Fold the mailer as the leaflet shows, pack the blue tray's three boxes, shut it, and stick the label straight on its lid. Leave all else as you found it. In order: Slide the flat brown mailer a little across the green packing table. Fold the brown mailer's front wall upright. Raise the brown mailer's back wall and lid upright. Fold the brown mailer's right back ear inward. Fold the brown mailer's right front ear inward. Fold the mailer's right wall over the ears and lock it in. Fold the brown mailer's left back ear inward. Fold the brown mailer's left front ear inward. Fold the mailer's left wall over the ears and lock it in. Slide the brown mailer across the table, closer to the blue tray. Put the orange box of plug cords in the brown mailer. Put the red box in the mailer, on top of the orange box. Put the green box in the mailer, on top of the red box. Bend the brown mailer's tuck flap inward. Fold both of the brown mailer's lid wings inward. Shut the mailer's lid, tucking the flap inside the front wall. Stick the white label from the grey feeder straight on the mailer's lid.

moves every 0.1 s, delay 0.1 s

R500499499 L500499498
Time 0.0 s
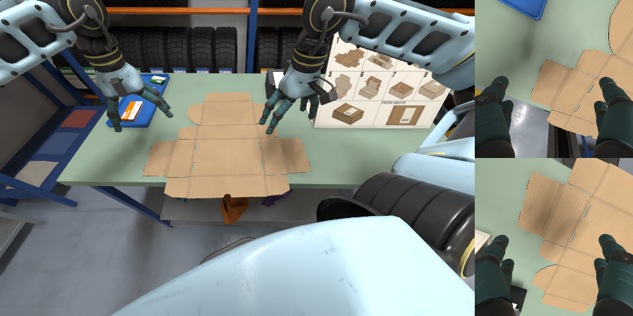C556 R533573332500600500409500458112t519434631i519566631m481566631r481434631e603533304 L435574334500600500591500542111t519566631i519434631m481434631r481566631e405530265 E476556

R500498499 L500498498
R500493499e499493501 L500493499e501495501
R499487498e499486501 L499487499e501488501
R499479498e499479501 L499480499e501480501
R499473498e499474501 L499474498e501475500
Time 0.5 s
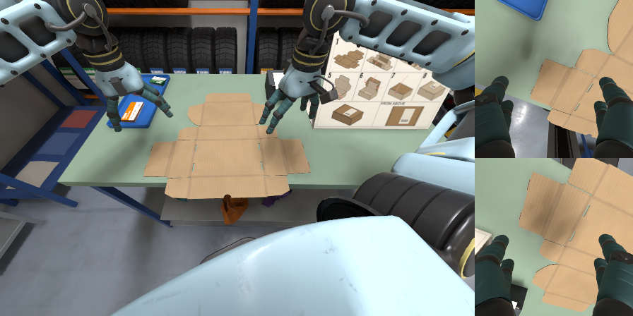C556 R533573332500600500409500458112t519434631i519566631m481566631r481434631e603533304 L435574334500600499591500542111t519566631i519434631m481434631r481566631e405530265 E476556

R500467498e498471501 L500467498e502471501
R500466499e498469501 L500466498e502471501
R500468499e499470501 L500468499e502471501
R499470499e499470501 L499470499e501472501
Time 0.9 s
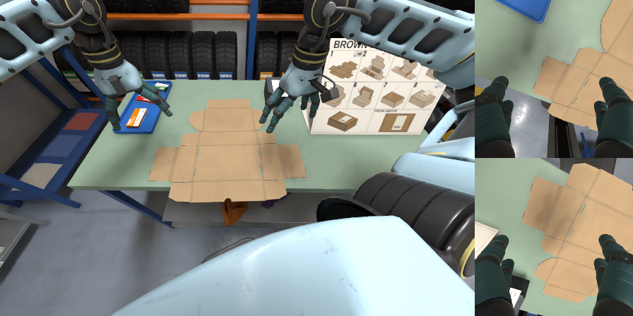C556 R533571332500600500409500458112t519434631i519566631m481566631r481434631e603532304 L435573334500600499591500542111t519566631i519434631m481434631r481566631e405530265 E476556

R499471498e499471501 L499471499e501472501
R499471498e499471501 L499471498e500472501
R500471498e499471501 L500472498e500472500
R500470498e499470500 L500470498e501471501
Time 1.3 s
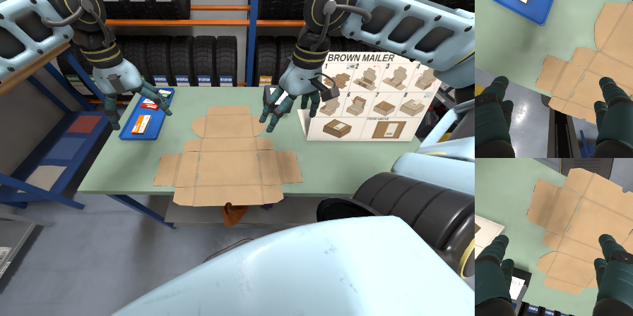C556 R533571332500600500409500458112t519434631i519566631m481566631r481434631e603532304 L435572334500600499591500542111t519566631i519434631m481434631r481566631e405530265 E476556

R500472499e499471500 L500472498e501472501
R499473499e499472501 L499472498e501473501
R499472499e499472501 L499473498e501474501
R499473498e499473501 L499473499e501475501
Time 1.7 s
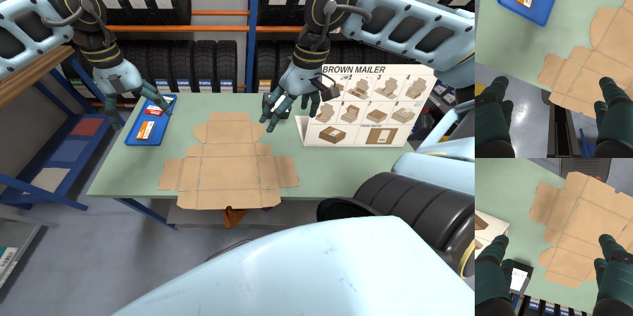C556 R533571332500600500409500458112t519434631i519566631m481566631r481434631e603532304 L435572334500600499591500542111t519566631i519434631m481434631r481566631e405529264 E476556

R500473498e499473501 L500473499e501474501
R500472498e499472501 L500472498e501473501
R500473498e499472501 L500473498e500473501
R499477498e500472501 L499478498e499475501
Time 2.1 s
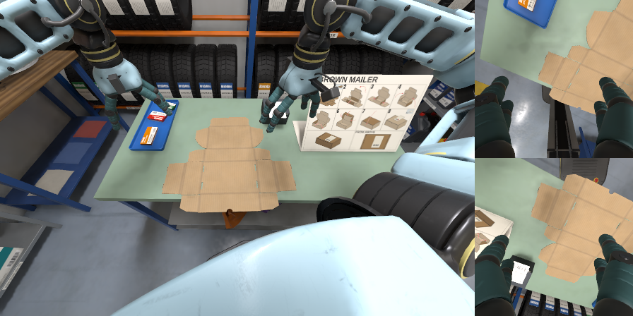C556 R533571332500600500409500458112t519434631i519566631m481566631r481434631e603532304 L435572334500600499591500542111t519566631i519434631m481434631r481566631e405529264 E476556

R499484498e500479501 L499484498e500482501
Le500490501
hold
hold
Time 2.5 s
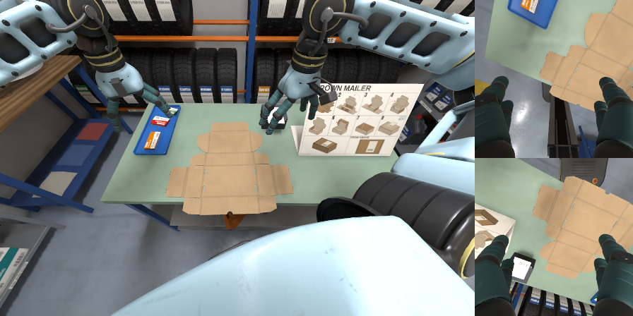C556 R533573332500600500409500458112t519434631i519566631m481566631r481434631e603533304 L435574334500600500591500542111t519566631i519434631m481434631r481566631e405530265 E476556

hold
B500501498
B497503489
B493508474
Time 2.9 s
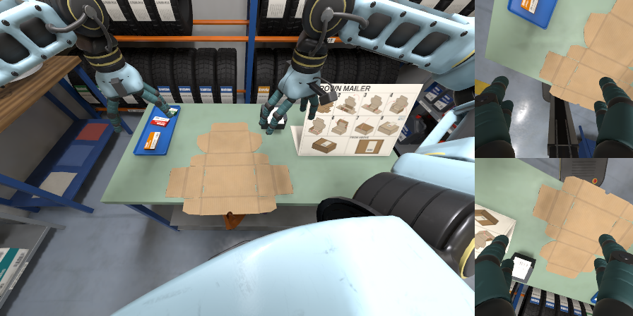C556 R533573332500600500409500458112t519434631i519566631m481566631r481434631e603533305 L435574334500600499591500542111t519566631i519434631m481434631r481566631e405530264 E476556

R500498497 B489513459
B487517447
B485520438
B483522432
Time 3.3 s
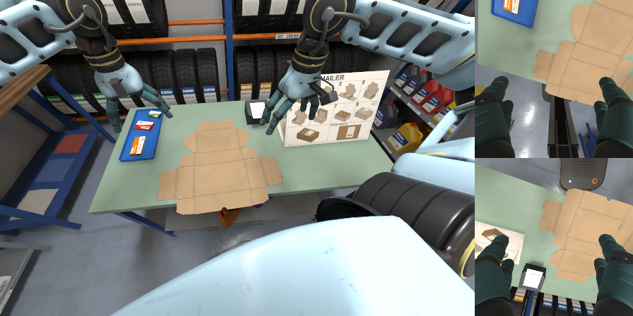C556 R533573331500600500409500458112t519434631i519566631m481566631r481434631e601533308 L435574333500600500591500542111t519566631i519434631m481434631r481566631e404530263 E476556

B483522431
B484521435
B486519443
B488515453
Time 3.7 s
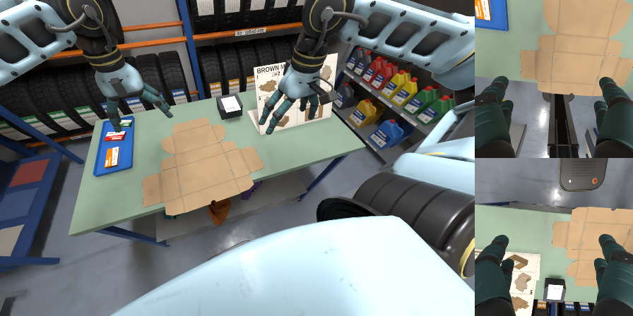C556 R533573332500600500409500458112t519434631i519566631m481566631r481434631e601533308 L435574334500600499591500542111t519566631i519434631m481434631r481566631e404530264 E476556

B492510467
B496505483
hold
hold
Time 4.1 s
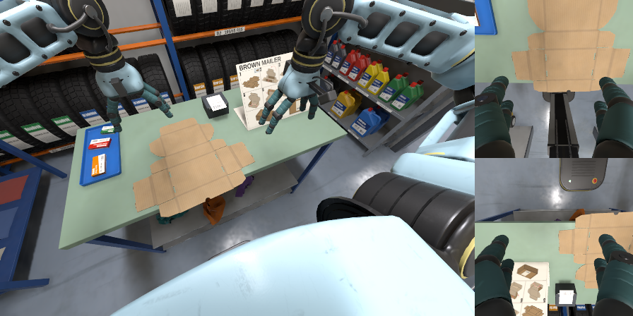C556 R533573332500600500409500458112t519434631i519566631m481566631r481434631e603533305 L435574334500600500591500542111t519566631i519434631m481434631r481566631e405530265 E476556

hold
hold
hold
hold
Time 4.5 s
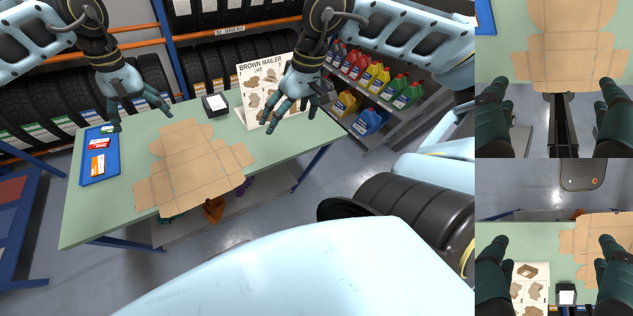C556 R533573332500600500409500458112t519434631i519566631m481566631r481434631e603533304 L435574334500600499591500542111t519566631i519434631m481434631r481566631e405530264 E476556

hold
hold
E503500
E521499
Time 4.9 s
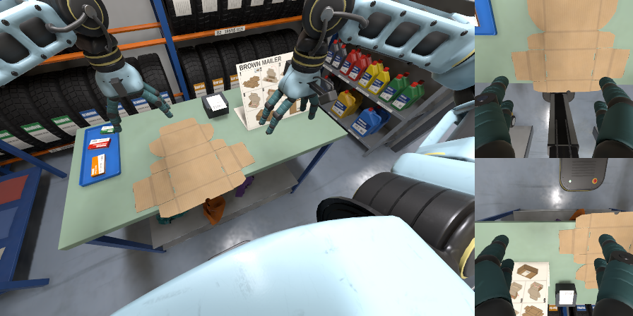C556 R533573332500600500409500458112t519434631i519566631m481566631r481434631e603533304 L435574334500600499591500542111t519566631i519434631m481434631r481566631e405530264 E476556

E550497
E576496
E586496
E572496
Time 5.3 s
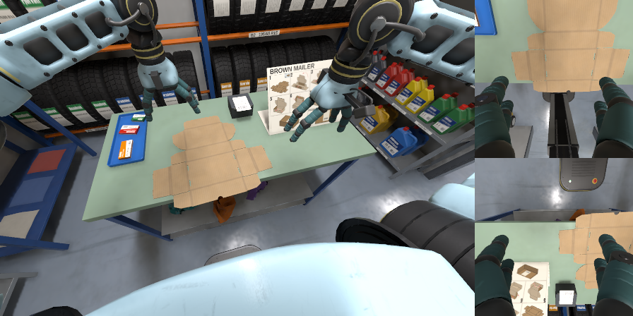C556 R549573325500600500403500474112t519434631i519566631m481566631r481434631e614533286 L453574343500600500597500526111t519566631i519434631m481434631r481566631e411530280 E486556

hold
hold
hold
hold
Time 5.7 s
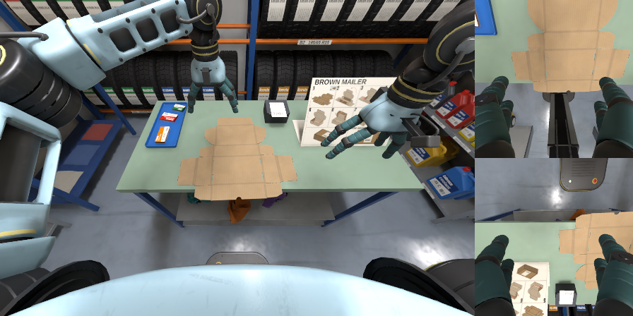C555 R570573310500600500400500499112t519434631i519566631m481566631r481434631e623533256 L482575351500600500600500501111t519566631i519434631m481434631r481566631e426531300 E500555

hold
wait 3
L503502497499499498500
L510507495498497493500
L521513491496493487500e497509502
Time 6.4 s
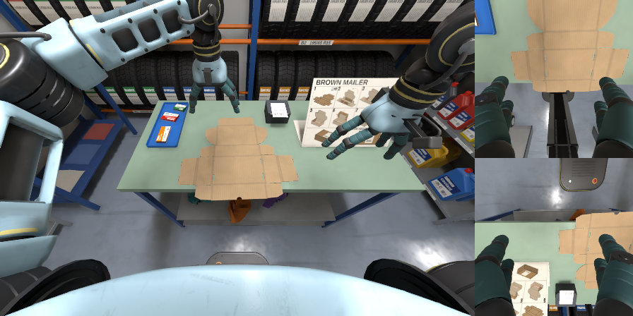C555 R571573309500600500400500499112t519434631i519566631m481566631r481434631e623533256 L483575351501600499600499502111t519566631i519434631m481434631r481566631e426531301 E500555

L532518486492489480500e494513502
L543521480488484473500e490519502
L554520475482478467500e489523502
L562515470475471462500e486528501
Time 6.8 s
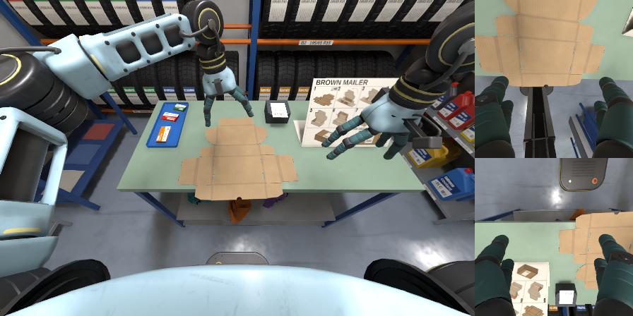C555 R571573309500600500400500499112t519434631i519566631m481566631r481434631e623533256 L495581347524597492596478515111t519566631i519434631m481434631r481566631e424535301 E500555

L566506468466464458500e485534501
L565496471456456456500e481539498
L560485478445450456500e479543495
L549478491433445457500e478545492
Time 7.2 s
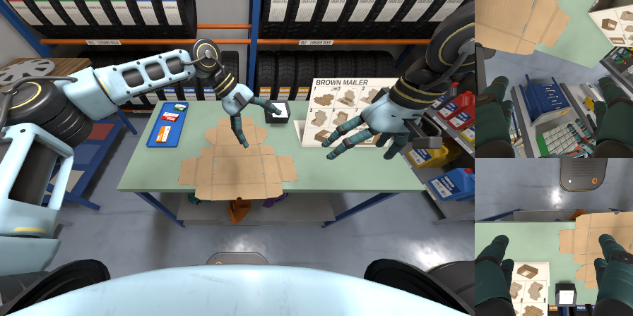C555 R571573309500600500400500499112t519434631i519566631m481566631r481434631e623533256 L518583337569569480563456563111t519566631i519434631m481434631r481566631e420544301 E500555

L534477508422441458500e478547489
L515480530410438460500e478546486
L495489553400436460500
L474507568392435460500
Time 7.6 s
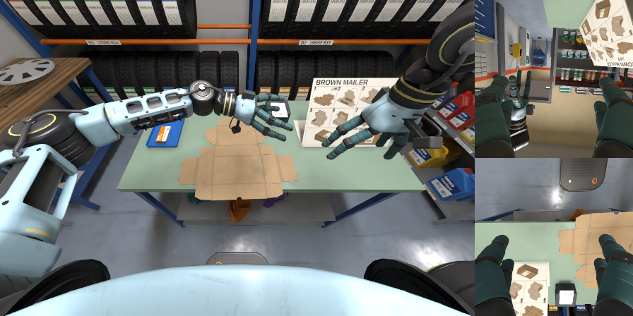C555 R571573309500600500400500499112t519434631i519566631m481566631r481434631e623533256 L530574341599517502495520598111t519566631i519434631m481434631r481566631e413557299 E500555

L455535570387435459500
L440568557385434461500e485539479
L430595534387434463500e487537478
L425603513394432466500e490532480
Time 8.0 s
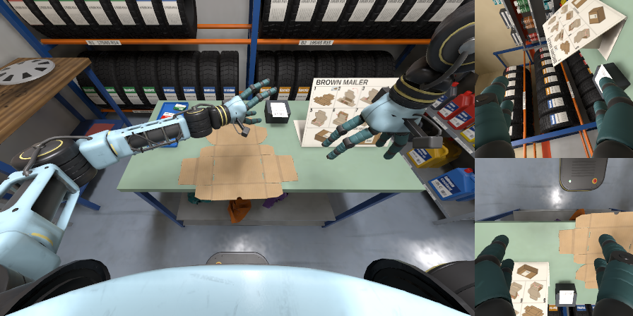C555 R571573309500600500400500499112t519434631i519566631m481566631r481434631e623533256 L517585364580515558485599495111t519566631i519434631m481434631r481566631e408569293 E500555

L420594500406430470500e494527483
L418577491420429477500e497521487
L419561482431431484500e499517490
L424548471440435490500e501515491
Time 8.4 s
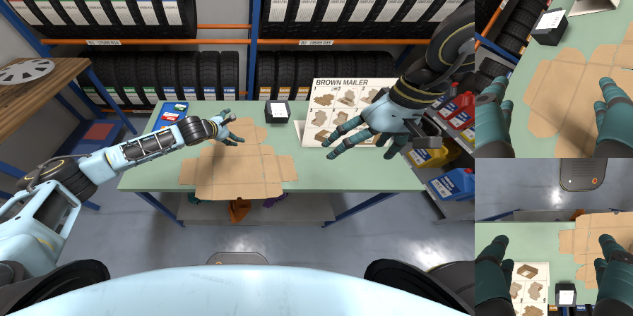C555 R571573309500600500400500499112t519434631i519566631m481566631r481434631e623533256 L490615366541564565551543425111t519566631i519434631m481434631r481566631e405579287 E500555

L431538461447440495500e501513492
L440529455453446498500e502512493
L449520453459452501500e502510494
L458513455465460503500e502509495
